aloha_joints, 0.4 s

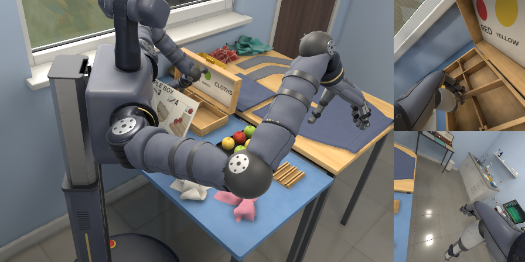R joints 111 44 -72 92 -101 97 -135, 568 -224 536, 0 0 -100, 100 0 0, 96, tips 15 -12 123, 21 106 124, 4 106 125, -13 107 122, -28 104 102. L joints 47 93 -91 102 59 -80 155, 230 618 55, -2 2 -100, 67 -74 -3, 0, tips 13 -38 124, 27 -49 124, 6 -53 125, -10 -43 56, -22 -41 51. Torso joints 726. Base. Camera 121 -965 1061, 11 79 -60, 99 -9 7
[0.821, 1.625, -1.597, 1.784, 1.038, -1.395, 2.706, 0.00, 0.013, -0.038, 0.124, 0.027, -0.049, 0.124, 0.006, -0.053, 0.125, -0.010, -0.043, 0.056, -0.022, -0.041, 0.051, 1.945, 0.775, -1.253, 1.601, -1.761, 1.700, -2.359, 1.00, 0.015, -0.012, 0.123, 0.021, 0.106, 0.124, 0.004, 0.106, 0.125, -0.013, 0.107, 0.122, -0.028, 0.104, 0.102, 0.726, 0.000, 0.000, 0.000]

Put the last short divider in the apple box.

[0.814, 1.610, -1.600, 1.763, 1.043, -1.385, 2.708, 0.00, 0.021, -0.066, 0.111, 0.020, -0.037, 0.118, 0.005, -0.039, 0.117, -0.011, -0.043, 0.056, -0.021, -0.041, 0.051, 1.945, 0.771, -1.254, 1.599, -1.762, 1.700, -2.357, 1.00, 0.015, -0.012, 0.123, 0.021, 0.106, 0.124, 0.004, 0.106, 0.125, -0.013, 0.107, 0.122, -0.028, 0.104, 0.102, 0.726, 0.000, 0.000, 0.000]
